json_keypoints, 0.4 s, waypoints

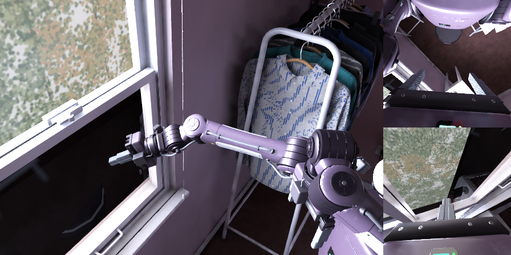R 732 -375 1329, 91 -11 -41, -40 6 -91, 0. L 308 -6 1454, 0 0 -100, 0 100 0, 110. Camera 633 380 2074, -14 -75 -64, -98 17 1
{"right": {"points": [623.3, -361.4, 1378.3, 736.2, -375.1, 1338.6, 728.1, -373.9, 1320.3]}, "left": {"points": [308.1, -6.1, 1573.7, 307.8, 59.0, 1453.8, 307.9, -71.0, 1453.7]}}

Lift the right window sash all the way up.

{"right": {"points": [618.0, -354.6, 1223.5, 737.8, -370.7, 1200.7, 717.7, -360.4, 1151.6]}, "left": {"points": [307.9, -6.1, 1573.5, 307.8, 59.0, 1453.6, 307.8, -71.0, 1453.5]}}
